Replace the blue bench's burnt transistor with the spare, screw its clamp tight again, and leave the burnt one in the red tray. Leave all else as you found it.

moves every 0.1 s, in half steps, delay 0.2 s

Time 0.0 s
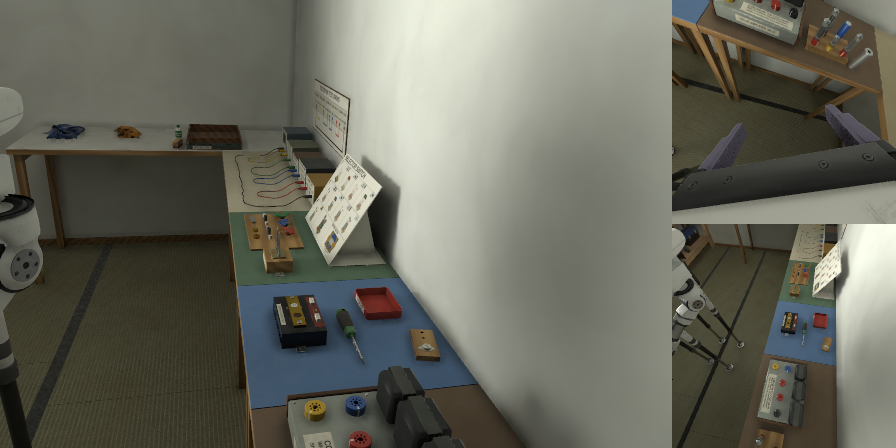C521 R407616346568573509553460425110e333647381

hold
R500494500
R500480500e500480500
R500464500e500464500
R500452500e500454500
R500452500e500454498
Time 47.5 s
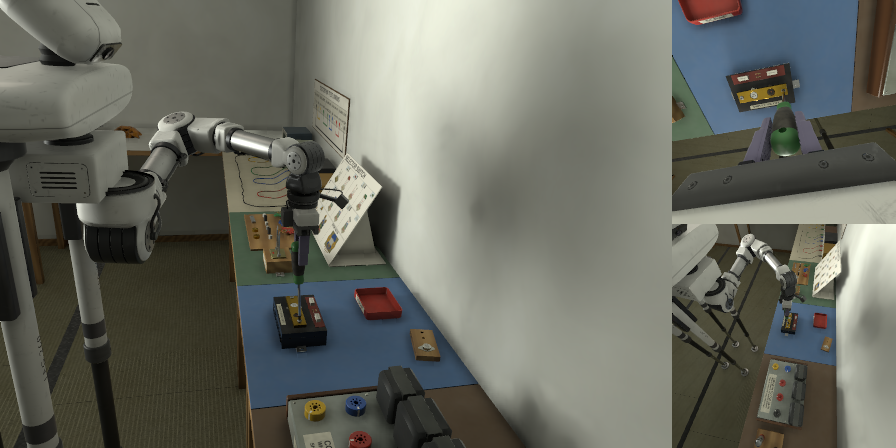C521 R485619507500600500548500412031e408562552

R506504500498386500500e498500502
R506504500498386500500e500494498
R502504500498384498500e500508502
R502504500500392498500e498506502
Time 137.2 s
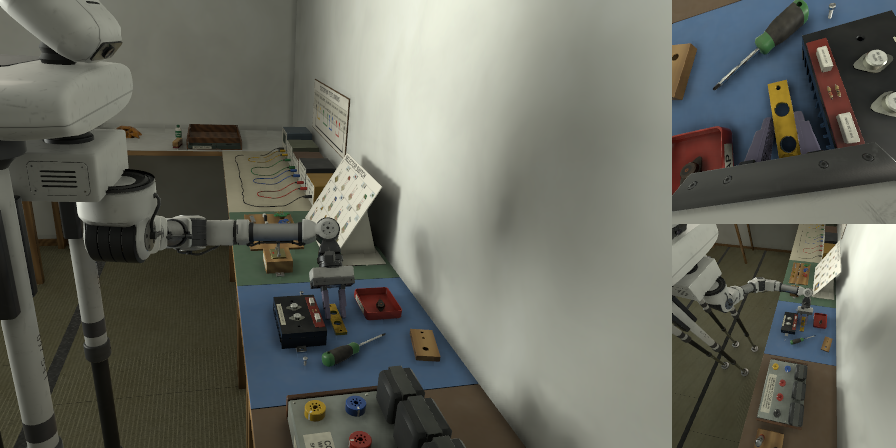C521 R508668531515577438403500476029e411626551

R480416489
R449430477
R417462464498500500500
R401486457
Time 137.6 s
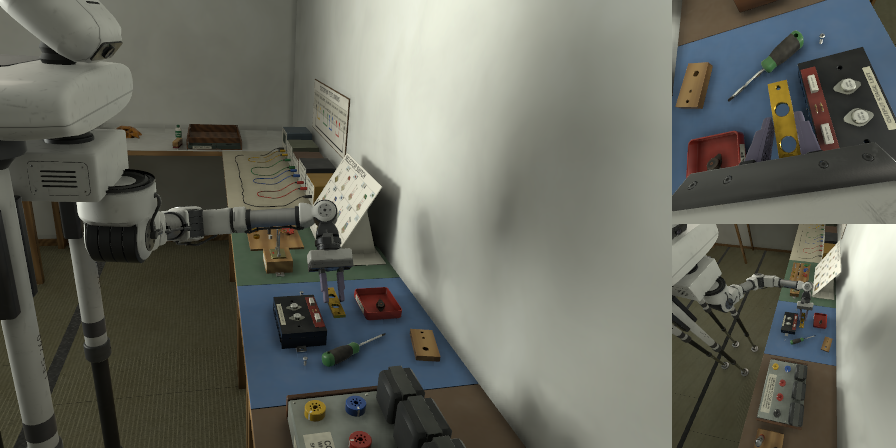C521 R503655528515577438403500476029e405620553

R403498457498500500500
R431510470
R464520483
R488518494
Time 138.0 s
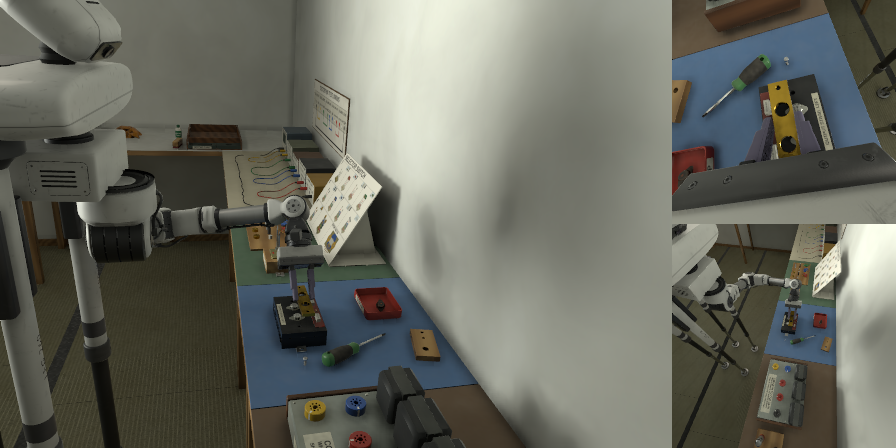C521 R484654520516577438403501475029e387624550

hold
R498500500
hold
hold
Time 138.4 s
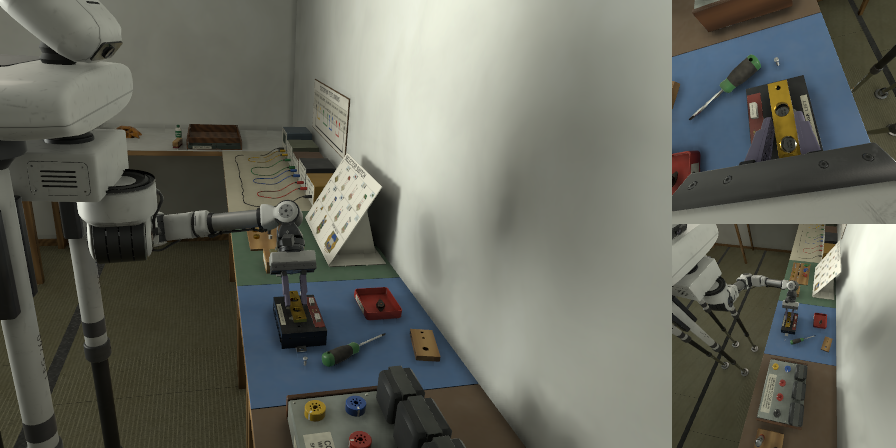C521 R482656519516576437403500476029e385625549

R500502500
R500504500500498500500
R500508500
R500508500
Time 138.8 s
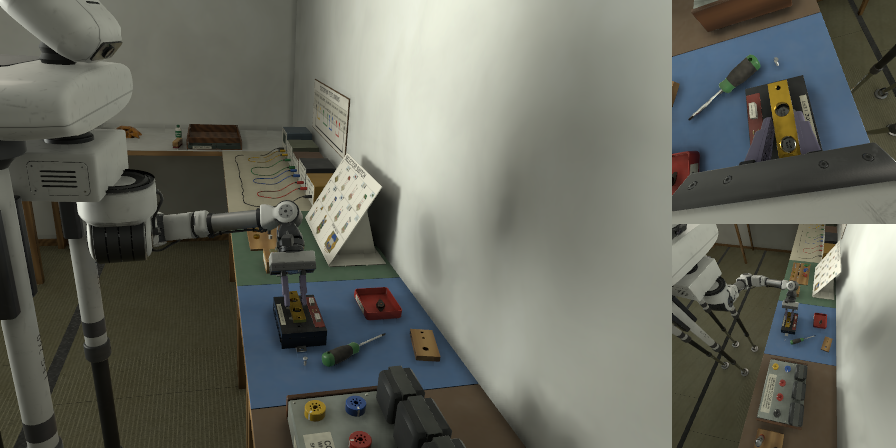C521 R482657519516577438403500475029e385625549

R500508500
R500508502
R500510502
R500510500
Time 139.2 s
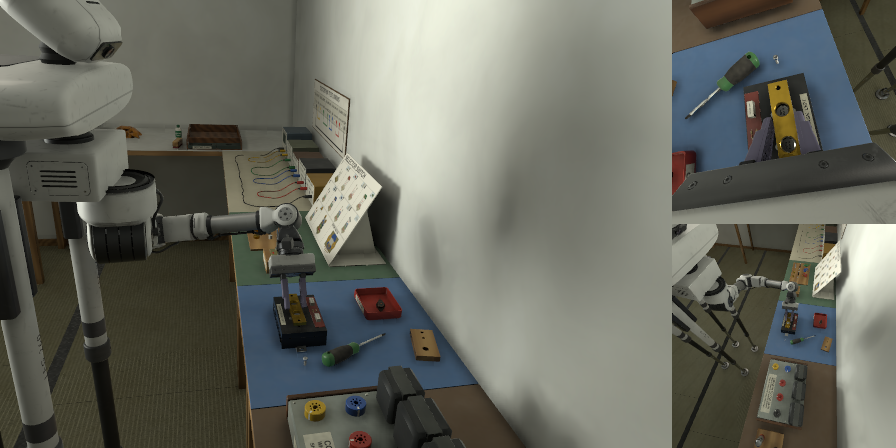C521 R482659519516576438403500475029e385626549

R500510500500500500500
R500508500
R500498500500500500500
hold
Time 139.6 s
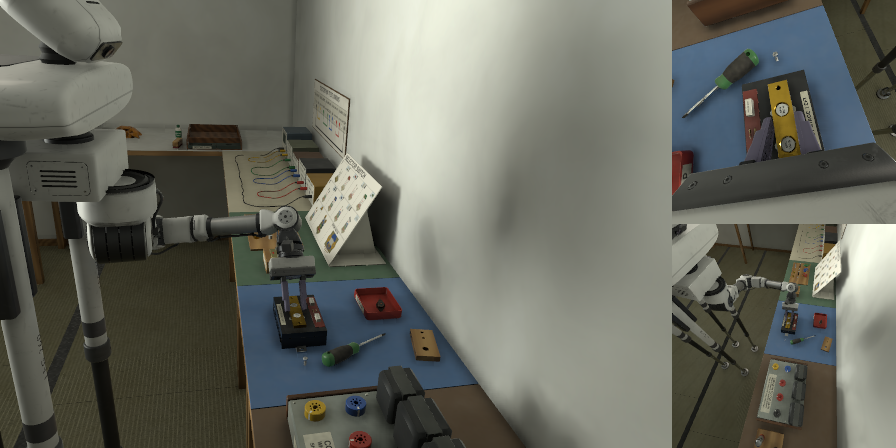C521 R482660519516576437403500475029e385627548

hold
hold
hold
R500500500
hold
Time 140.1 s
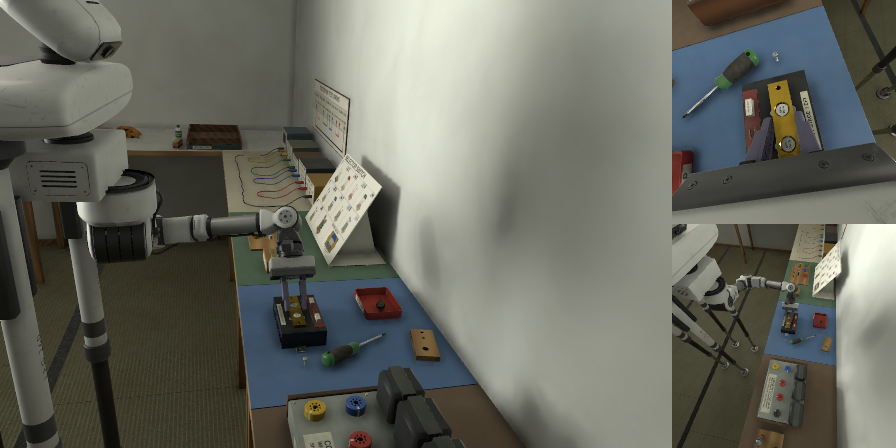C521 R482660519516576438403500475029e385627548

R500500500500500500514
hold
hold
hold
hold
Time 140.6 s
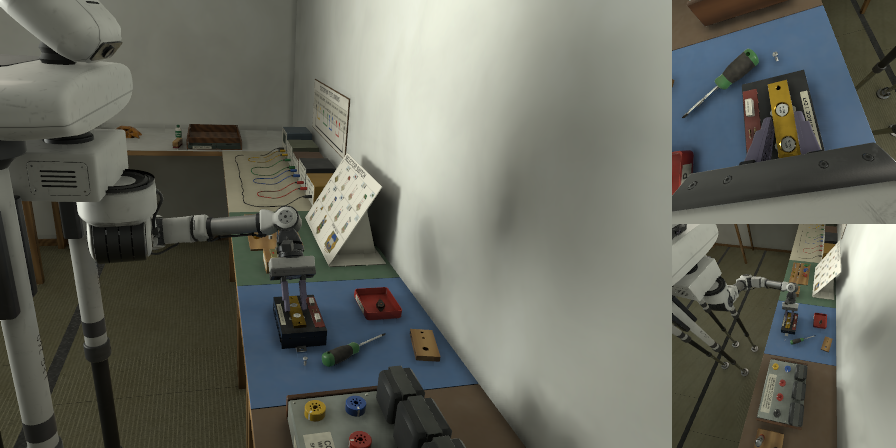C521 R482660519516576437403500475040e385627548

R498490500
R498476500
R500468510504490506500
R501470522510476514500
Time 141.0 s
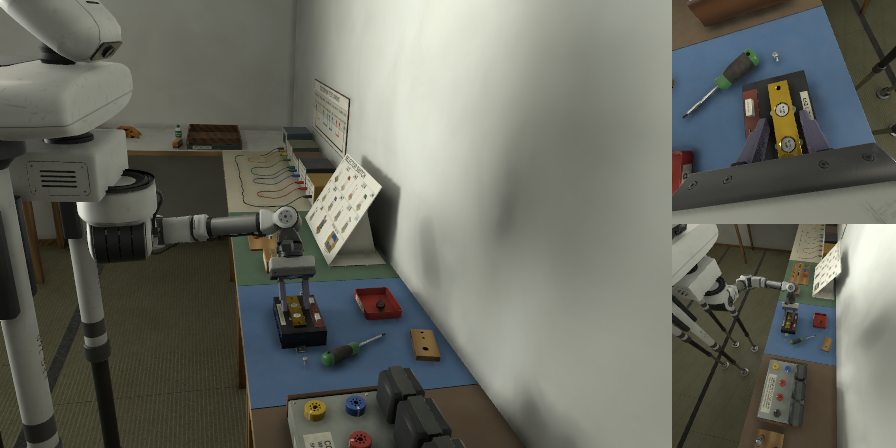C521 R482658519516576438403500475043e384626549

R501482536513458522500
R499494552517440528500
R498500562519426531500
R500502564519422529500
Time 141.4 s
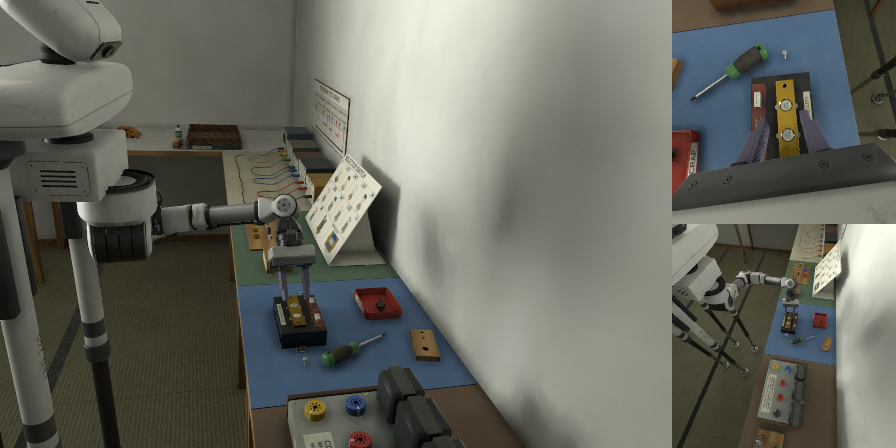C521 R482654525519583448412491454043e382617551

R500504566519420523500
R500502566518418515500
R498502564516416508500e478472497
R498502566514416504500e478486495
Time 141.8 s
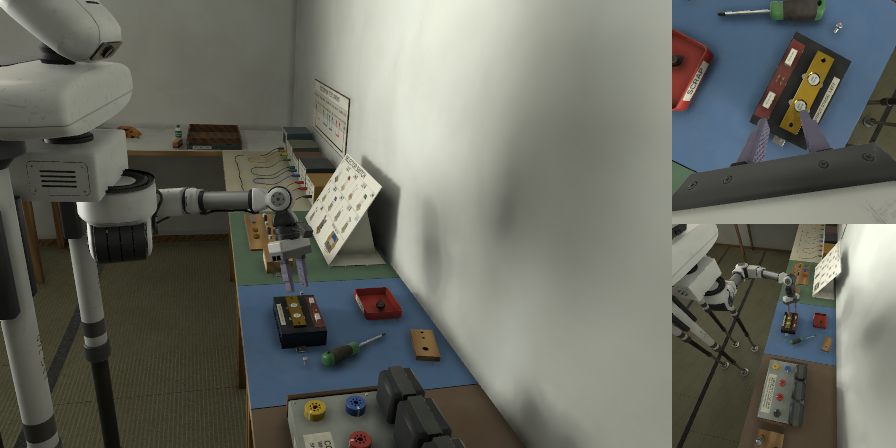C521 R482654539525593474454488412043e378606553

R500506562512420498500
R500510558510424494500
R499516542508444494500
R499520524506468494500
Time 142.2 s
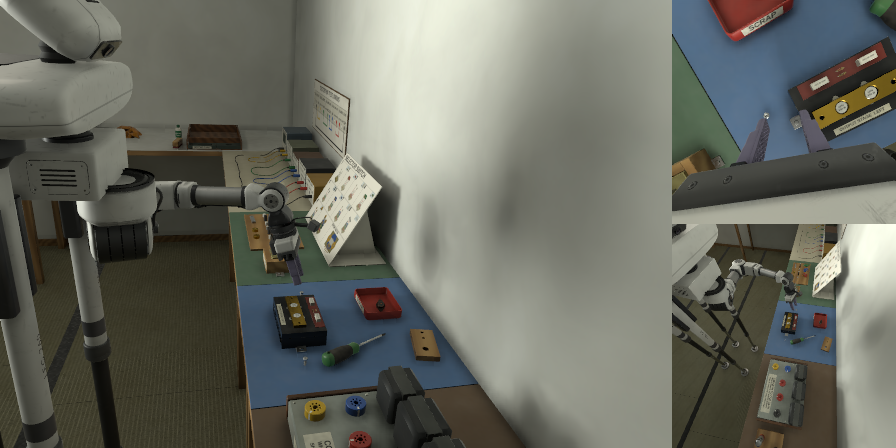C521 R482655552531595501512497401043e374604552

R500514510502486496500
R500506504
hold
hold
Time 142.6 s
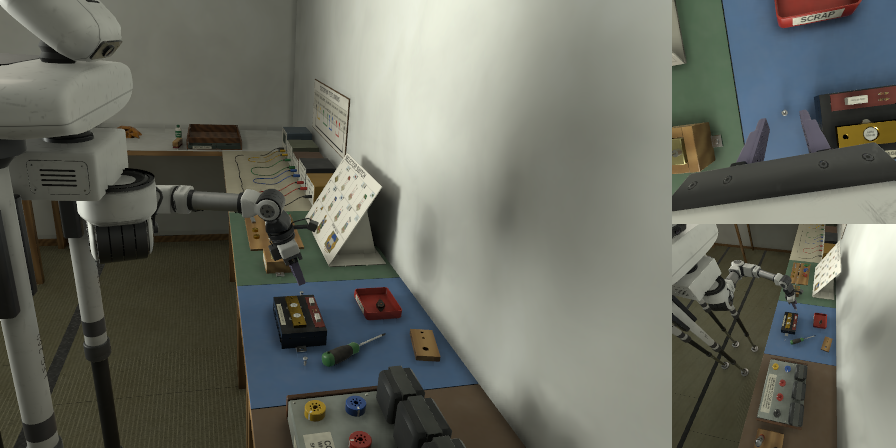C521 R481658557533594511533500406043e373606551

R504516500500500502483
R510530502
R514540504
R514542504
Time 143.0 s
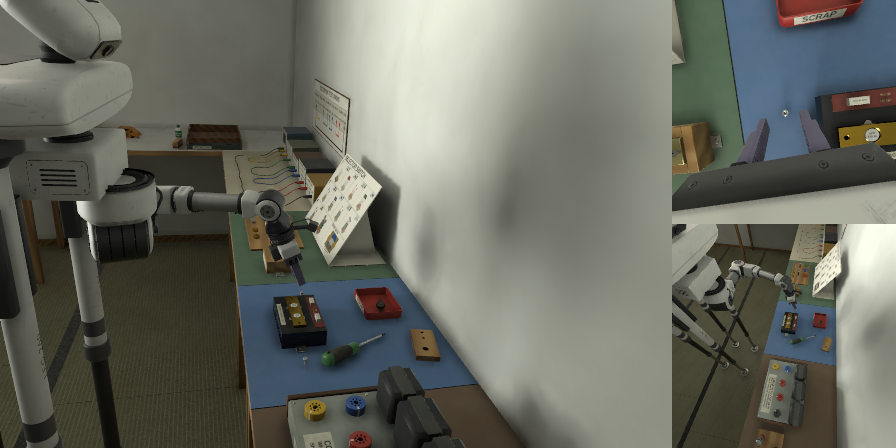C521 R482660557532594511533500406043e374607551

R512536504502500500500
R508524502
R504510500
hold
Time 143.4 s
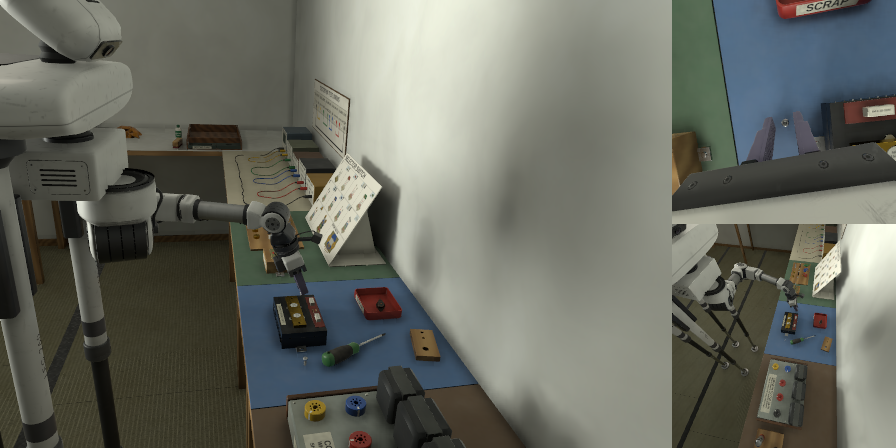C521 R485668558532594512533501406026e377610552

hold
R500500504500500500474
R500498504498498498500
R500498504
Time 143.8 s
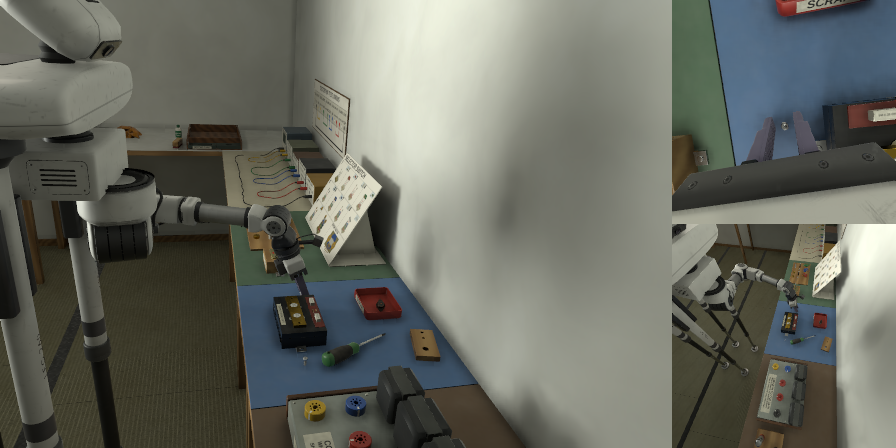C521 R485669559532594512533501406026e377611552

R500500502500500500500
R500500500
hold
hold
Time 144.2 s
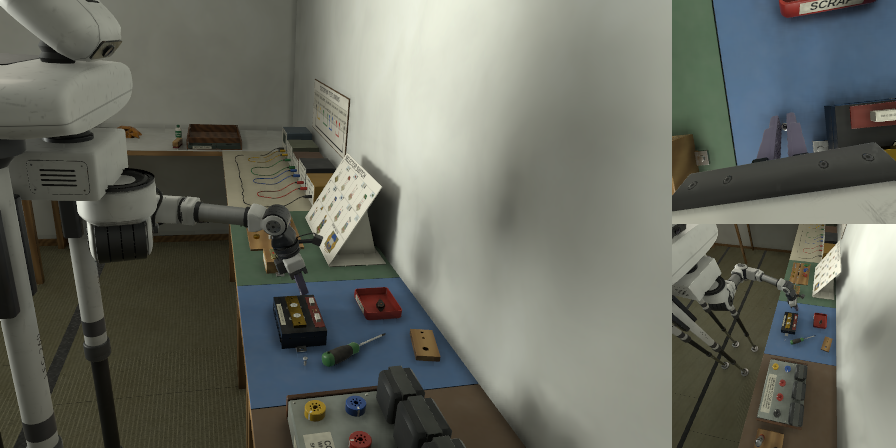C521 R485669559532594512534500406010e377611551

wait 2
R500498500
R500482500
R500462500
R498436494
R495418482
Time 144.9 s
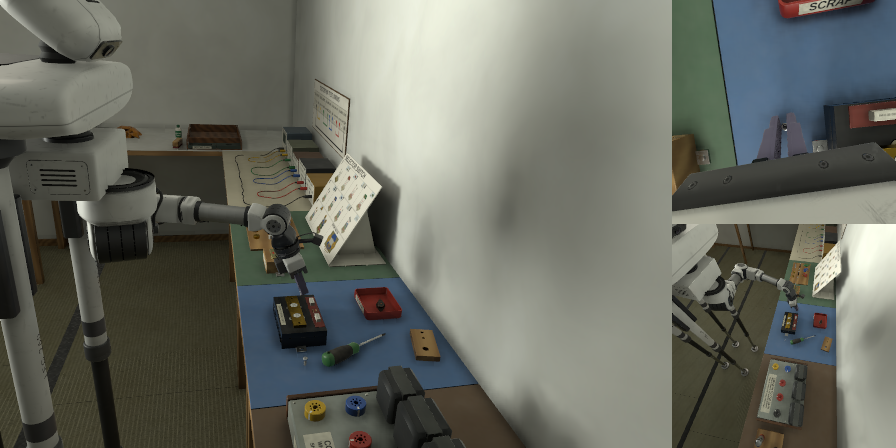C521 R485666559532594512534500406010e377609552

R489428456
R484454426
R483482409
R483498411
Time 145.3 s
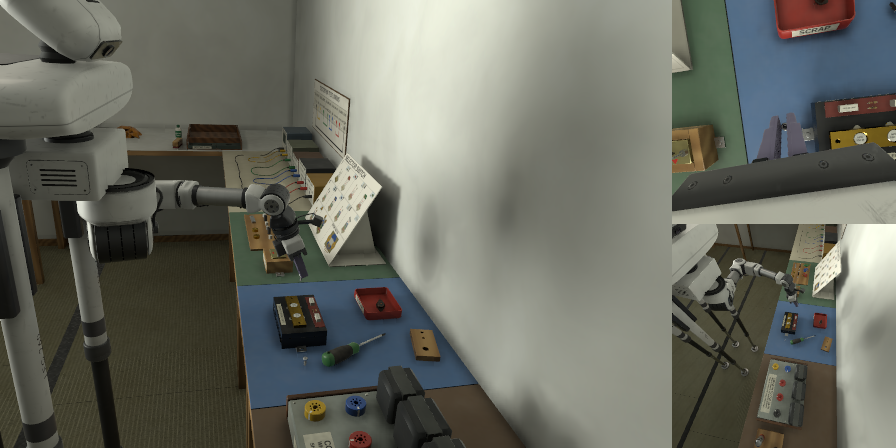C521 R483652552532594512534500406010e375601553

R488514440
R495524470
R498518490
hold
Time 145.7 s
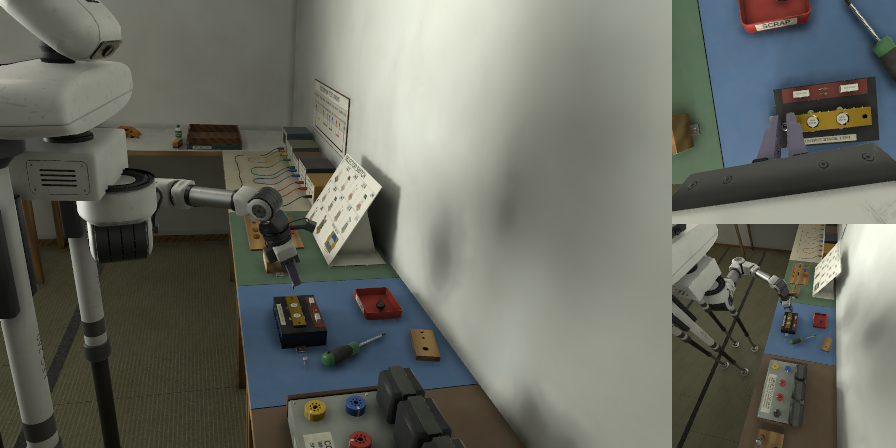C521 R481652537532594512534501406010e375602552

hold
hold
R500502500
R500506500
R498510500
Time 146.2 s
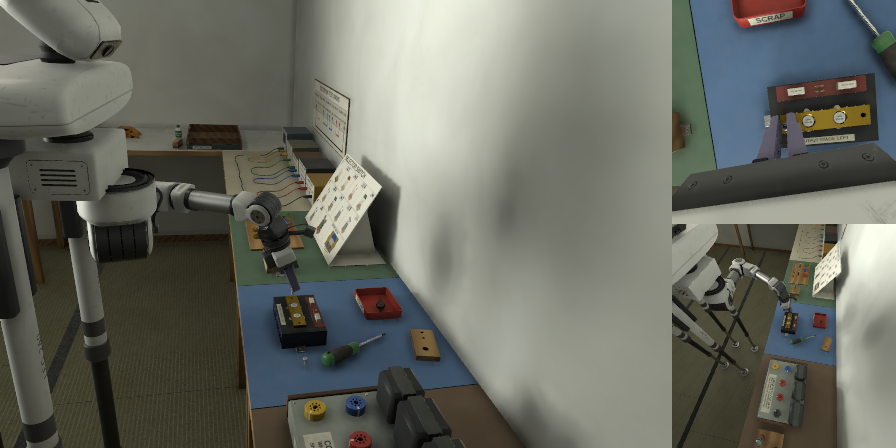C521 R480654536532594512534500406010e375603552

R498510500
R500510500
R500510500
R500510500
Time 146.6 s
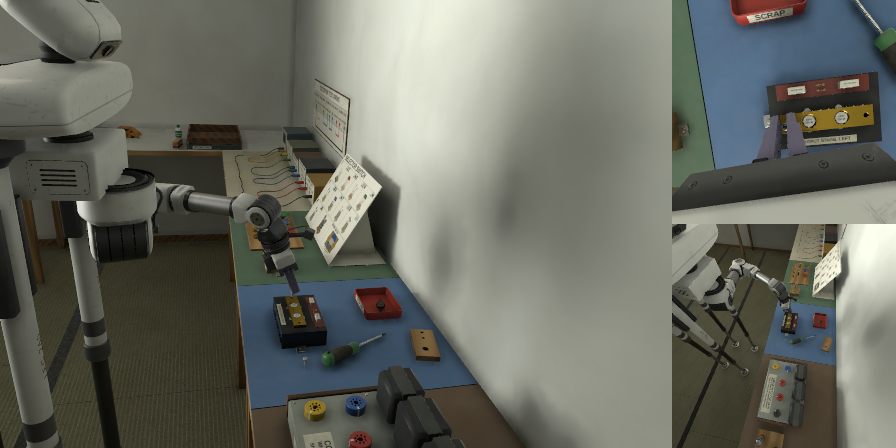C521 R480656536532594512534500406010e375604552

R500508500
R500510500
R500510500
R500510500
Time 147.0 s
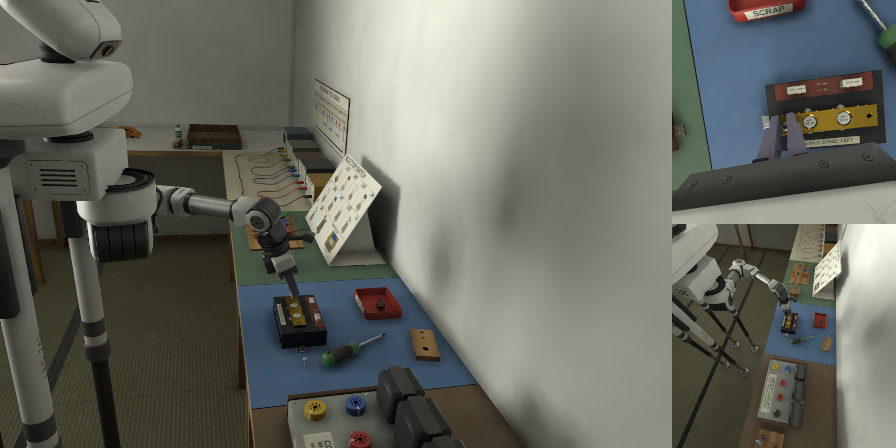C521 R480658536532594512534500406010e375605552

R500508500
R500506502
R500500500
R500500502
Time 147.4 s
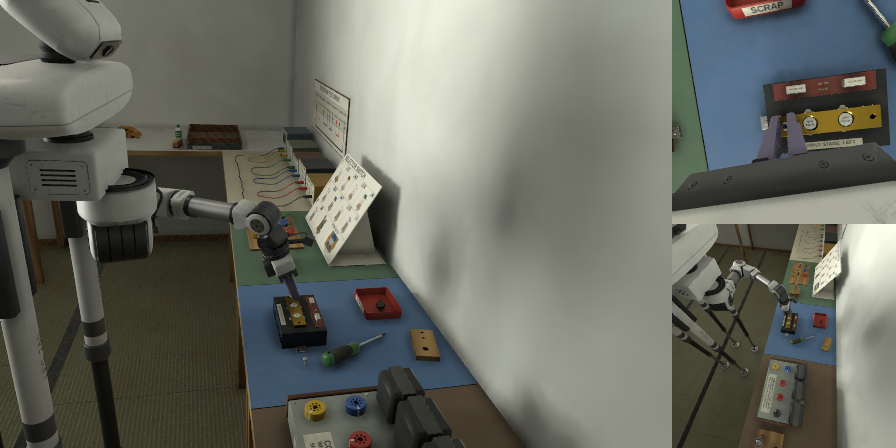C521 R480659536532594512534500406010e375606552

hold
hold
hold
hold
R500500502500500500516
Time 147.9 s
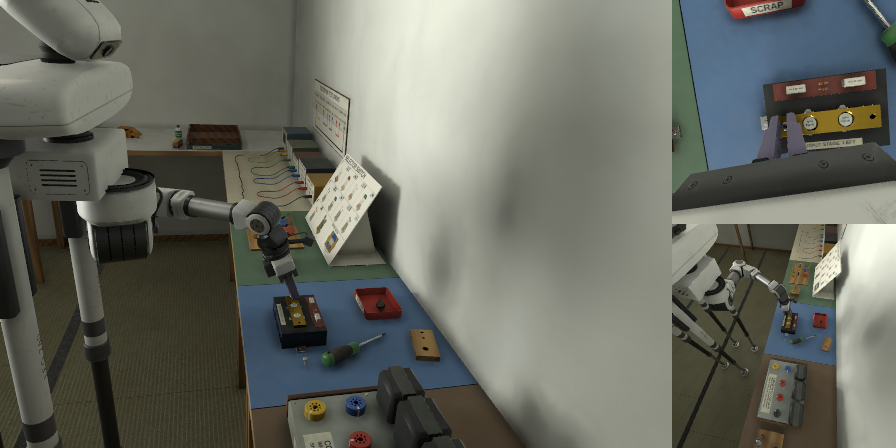C521 R480659536532594512534500406010e375606552

hold
hold
hold
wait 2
R500496500
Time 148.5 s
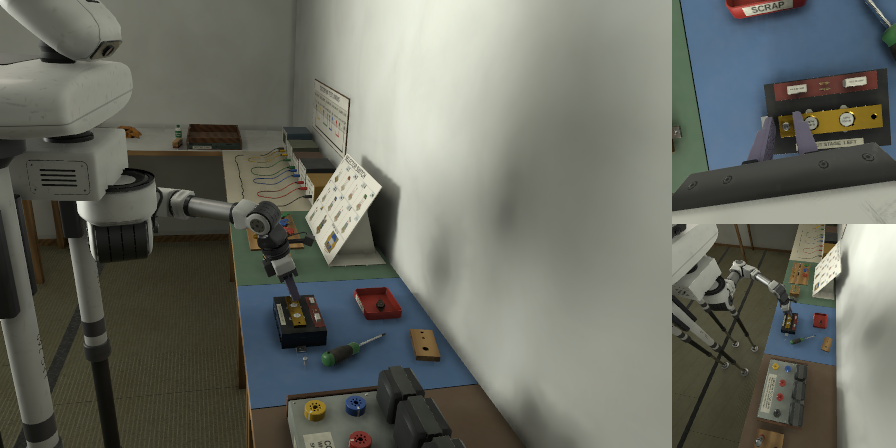C521 R480659536532594512534500406026e375606552

R500484500
R500472494500504500500
R503472478498514500500
R505478458496526498500
R510488430494544496500
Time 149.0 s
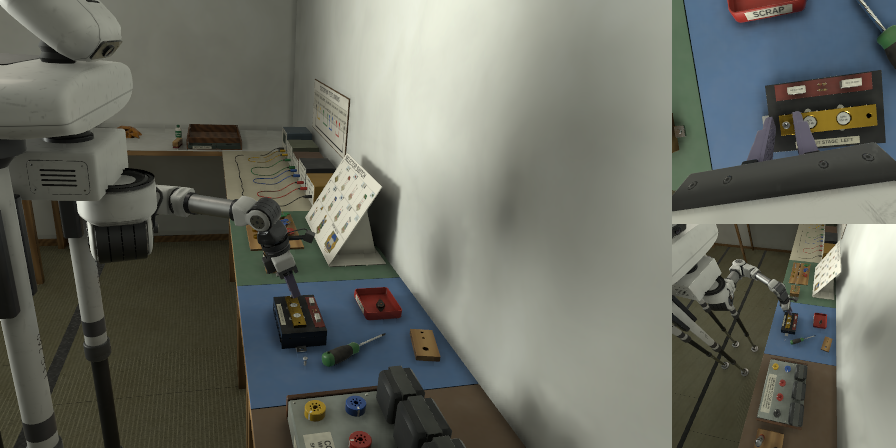C521 R480655535532594511532500405026e375603552

R515498408494558492500
R515502396494566488500
R515502394494566486500
R515502394495566482500e522538499
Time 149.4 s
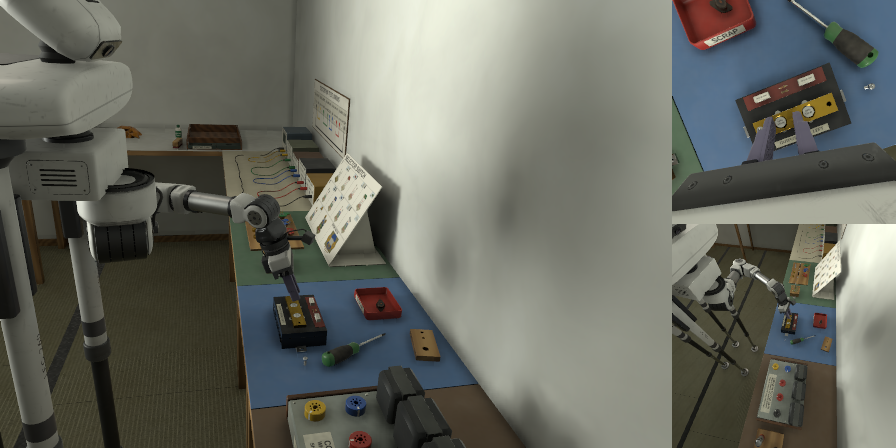C521 R483653519537593495497496400026e377605553

R515504396495562478500
R513510402495558476500
R510518420497548478500
R505524450498530484500
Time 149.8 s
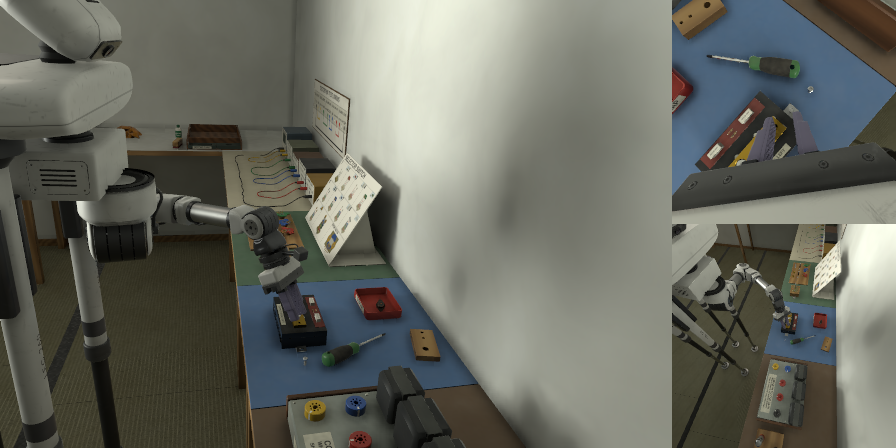C521 R486654497542586472451496413026e382613552

R503524476500514492500
R502516494
R500506500
hold
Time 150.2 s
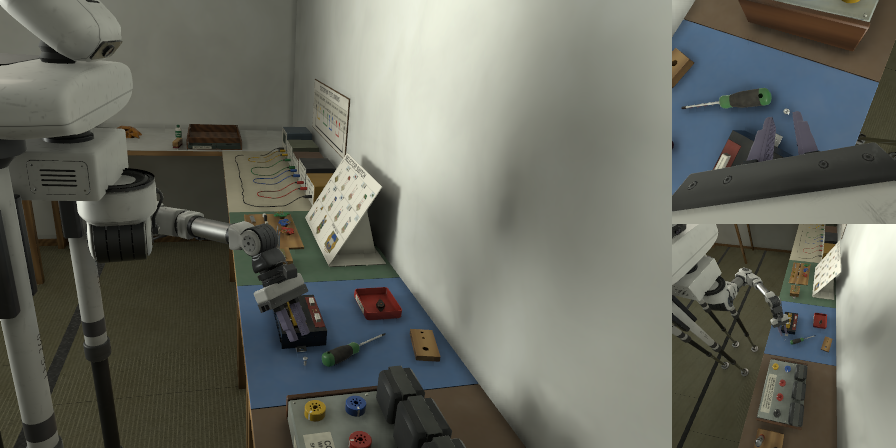C521 R488659488544582463435501424026e383618551

hold
R506512492
R514526486
R519534481498500500500
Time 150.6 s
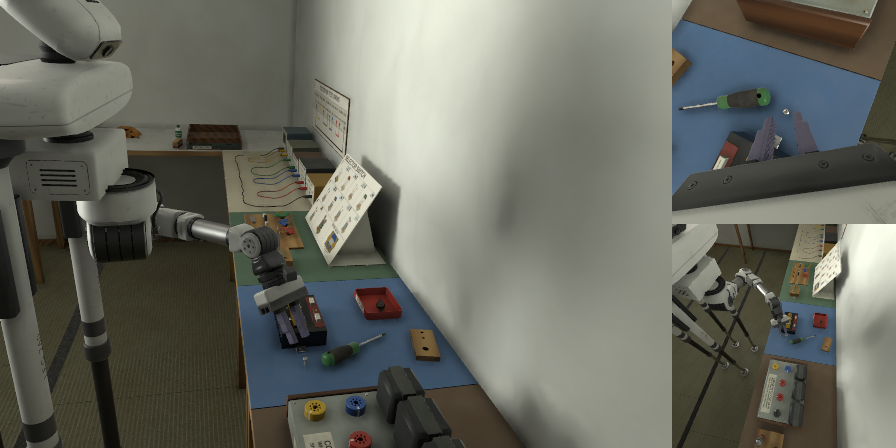C521 R488660487544582463435501424026e383618551

R519536481
R514530484
R510520490
R506510496
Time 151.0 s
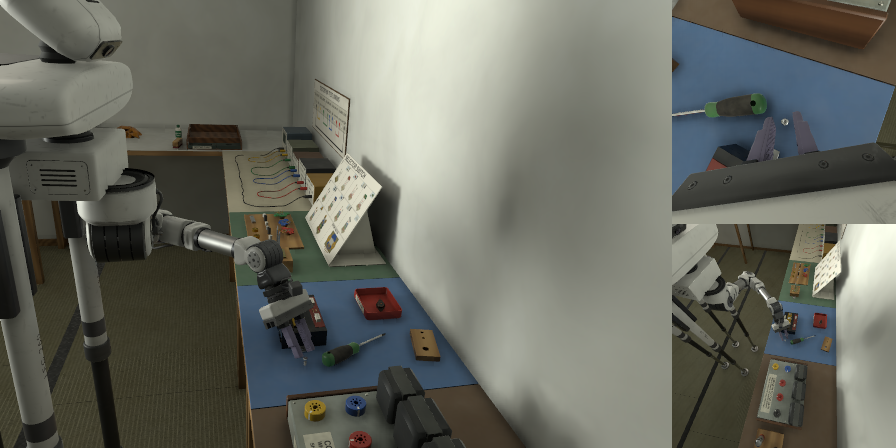C521 R492667484544582462435500424026e389623551

hold
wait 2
R500500502500500502474
R500500504
R500498504502500500500
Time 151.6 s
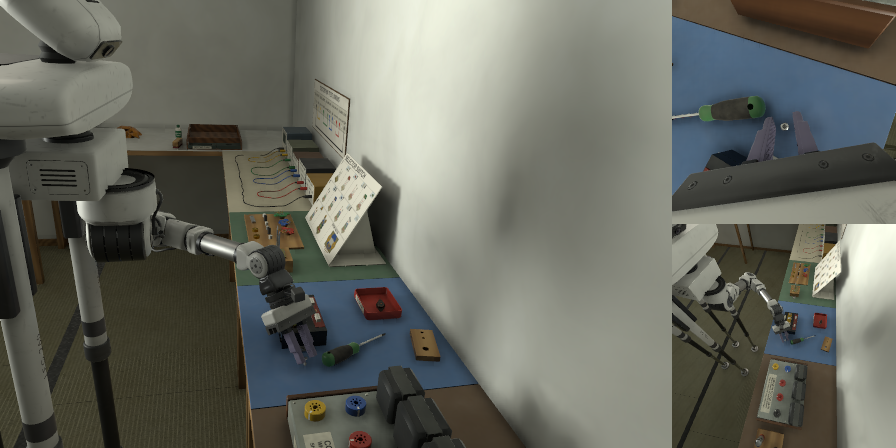C521 R492669483544582463435500424026e390624551

R500498502
hold
hold
hold
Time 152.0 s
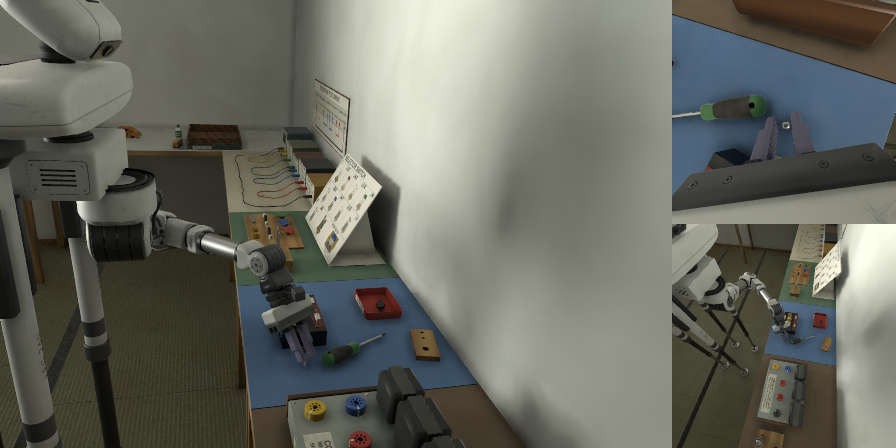C521 R492668484544582463435500424010e390623551

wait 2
R500498500
R500484500
R500464500
R498436506e504474510
R496418516e498466510
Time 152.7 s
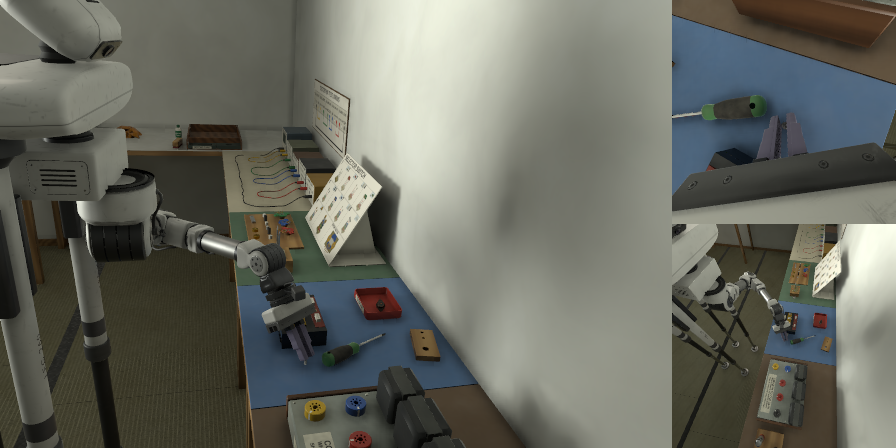C521 R493666484544582463435500424010e390621552

R489430544
R484456574
R481482592
R482498588
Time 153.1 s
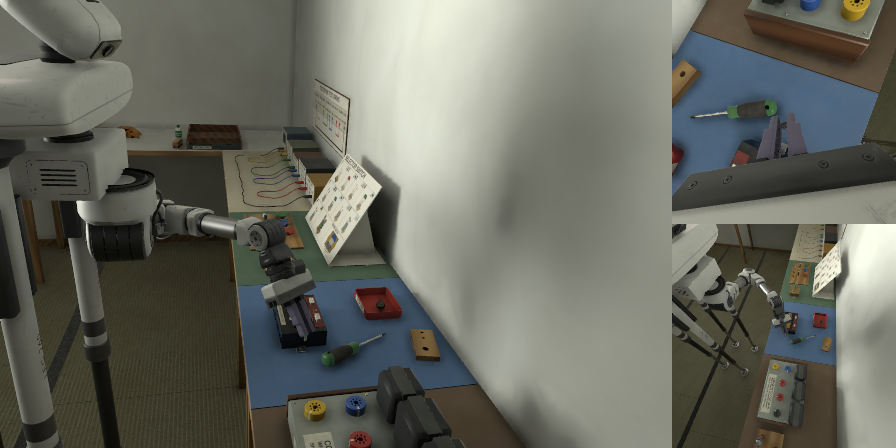C521 R491652490544582463435500424010e385614553

R486514562
R493524530
R498518510
R500506502
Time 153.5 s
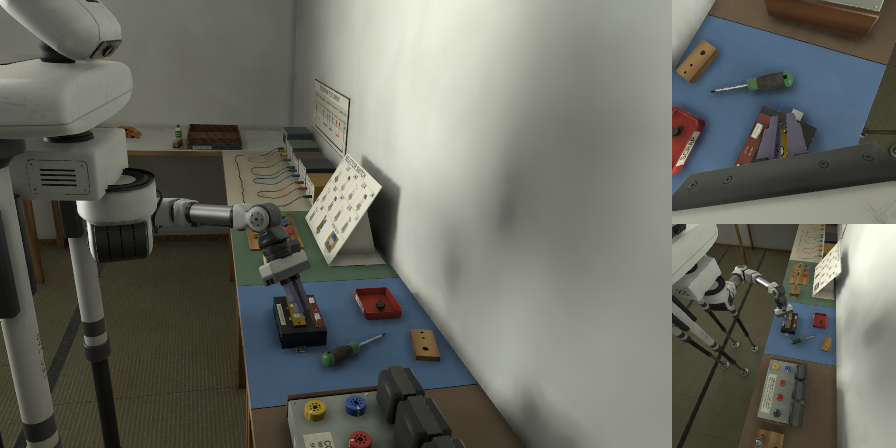C521 R487652505544582463435500424010e376614550

R500502500
hold
hold
R500502498
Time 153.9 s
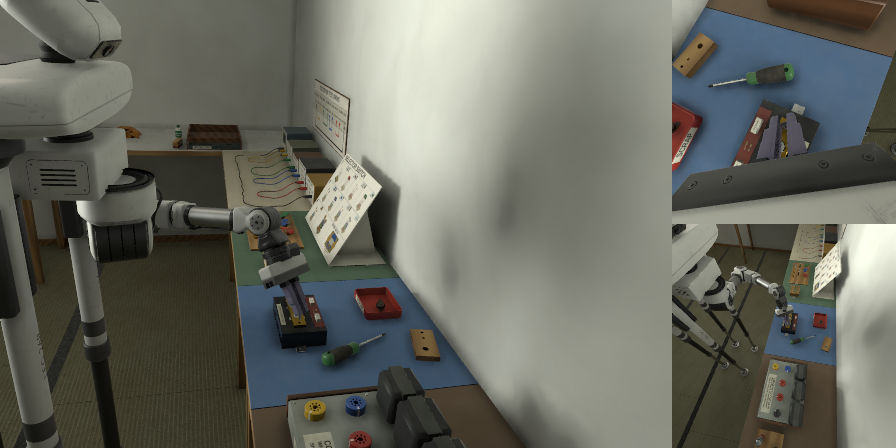C521 R487654506544582463435500424010e375614550

R500506498
R502508498
R502508500
R500508500
R500510500
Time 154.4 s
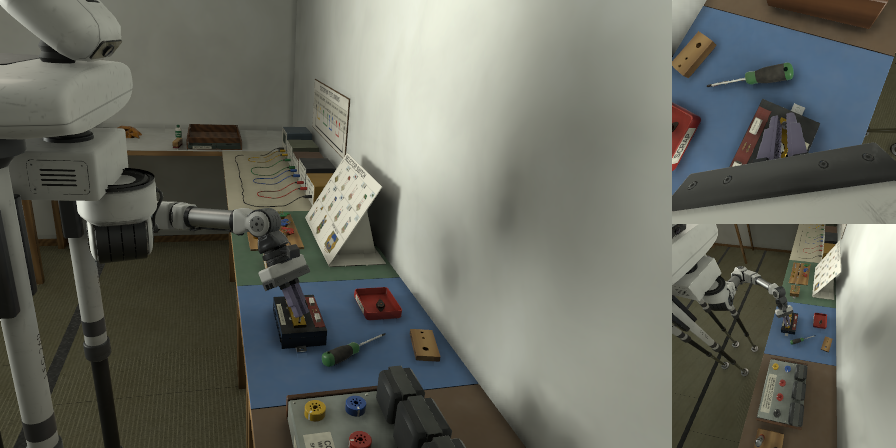C521 R487655506543582463435500424010e376615550

R500500500
hold
hold
hold
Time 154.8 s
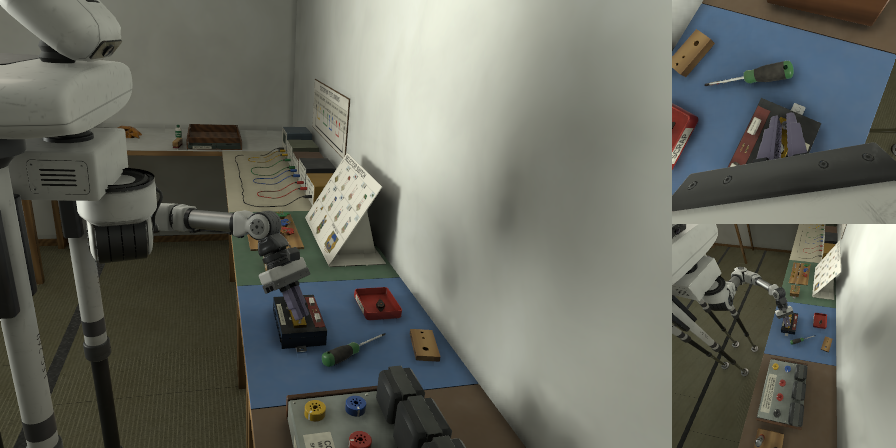C521 R487656506544582463435500424010e375615550

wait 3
R500498500
R502496500
R502494500
hold
R500500500
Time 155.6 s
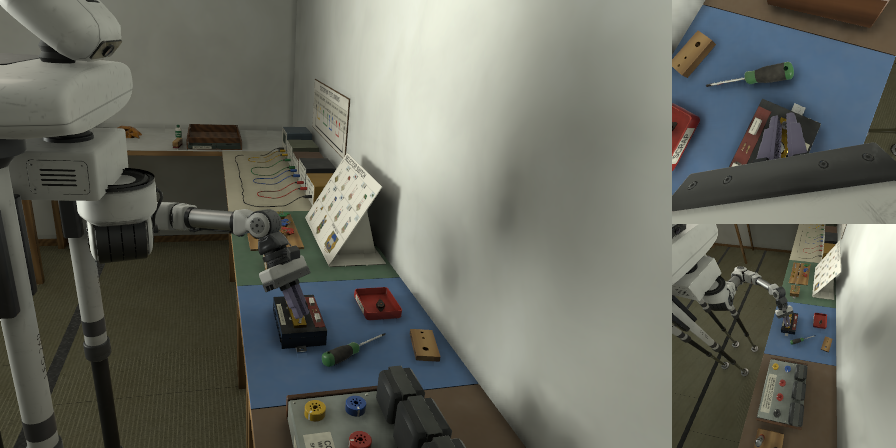C521 R488655506544582463435500424010e376615550

R500504500
R500506500
R500508500
R500510500
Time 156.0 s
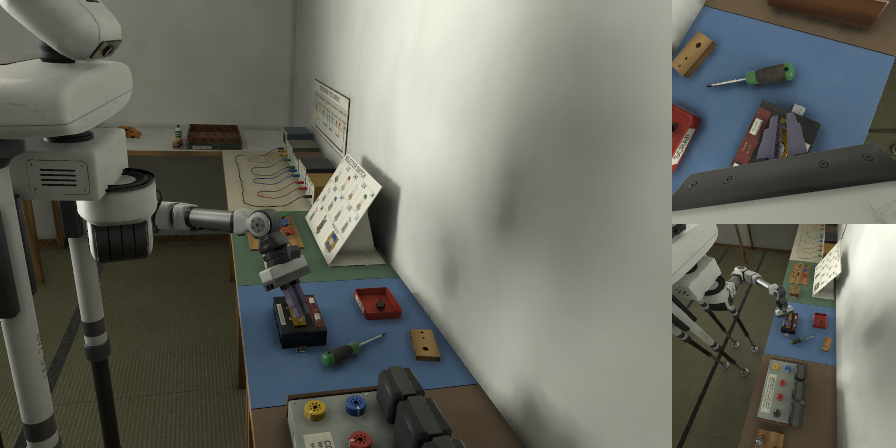C521 R488655506544582463435500424010e376615550

R500498500
R500494500
hold
hold
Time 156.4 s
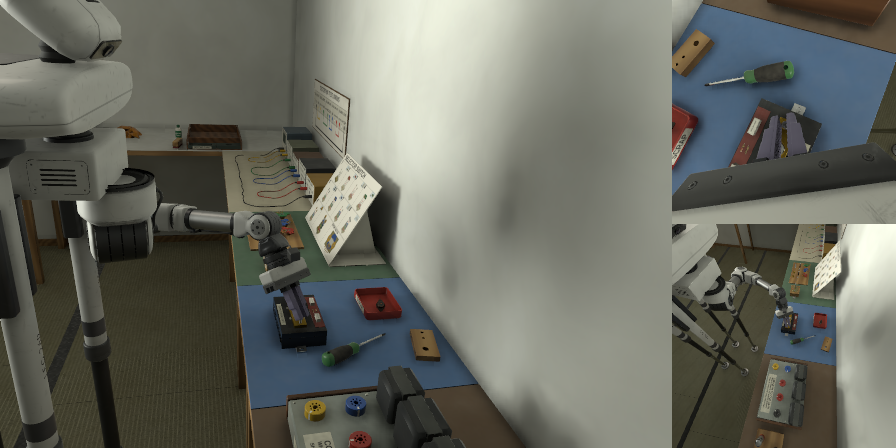C521 R488655506544582463435500424010e376615550

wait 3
R500496502
R500494504
hold
hold
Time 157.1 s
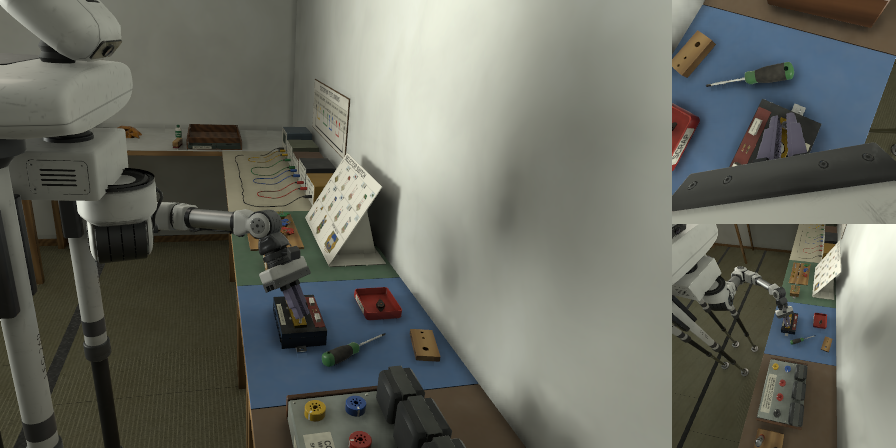C521 R488655506544582463435500424010e376615550

R500502500
R500504500
R500506500
R500508500
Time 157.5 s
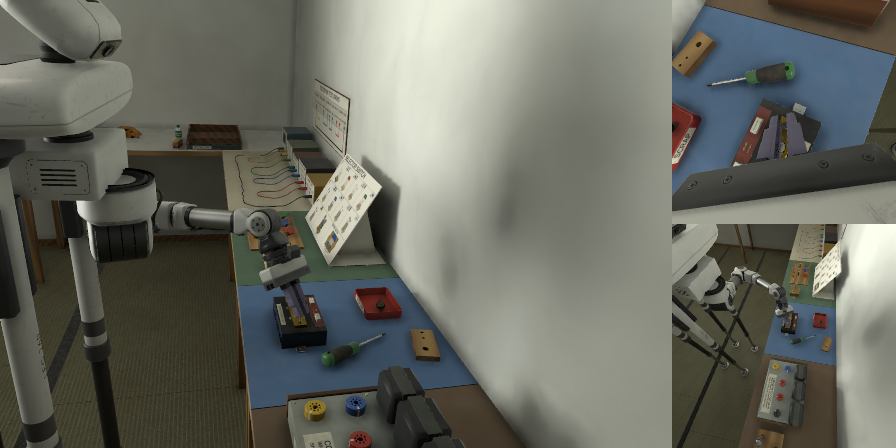C521 R487655506544582463435500424010e376615550

R500510500
R500512500
R500512500
R500510500
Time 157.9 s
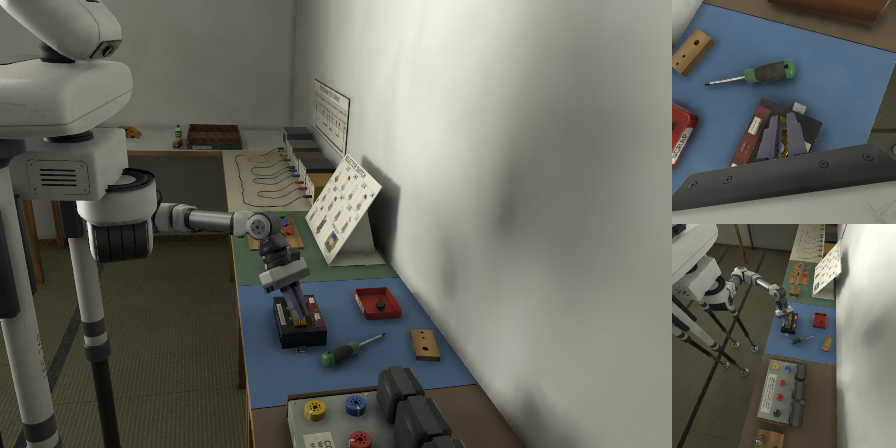C521 R488657506544582463435500424010e375616550

R500508500
R500500500
R504496502
hold
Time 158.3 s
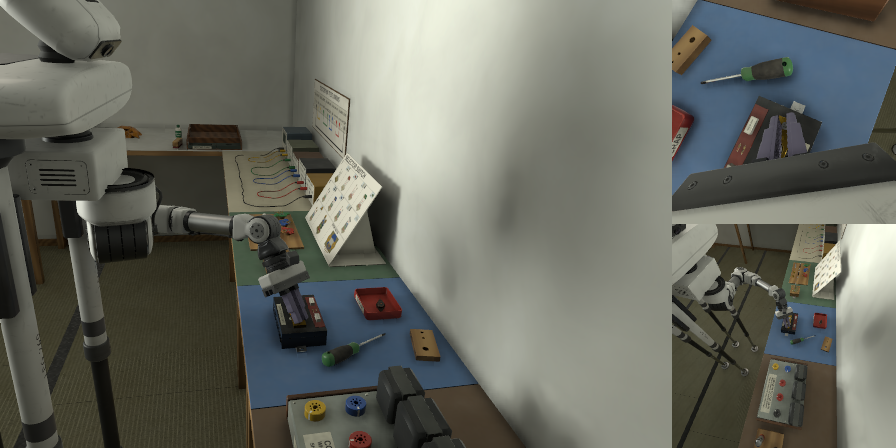C521 R487659506543582463435500424010e375616549

hold
hold
hold
R500500500500500500500
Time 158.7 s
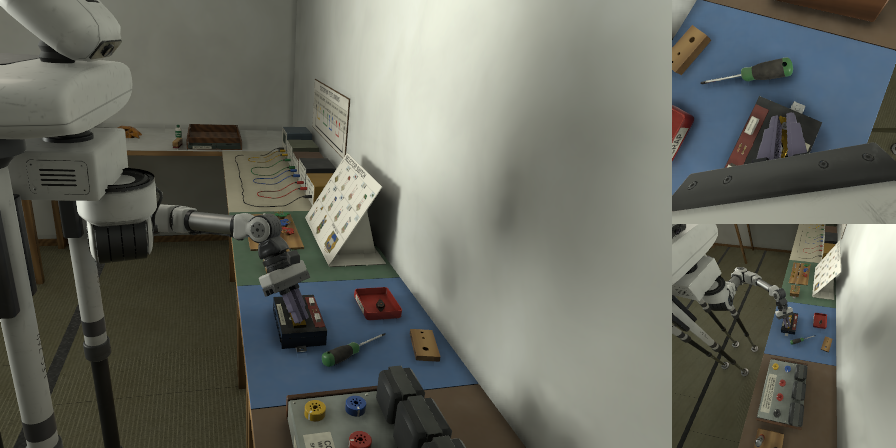C521 R487658506543582463435499424010e375616550

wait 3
R500500500500500500540
R500500500500500500540
R500500500500500500540
R500500500500500500540
R500500500500500500534
hold
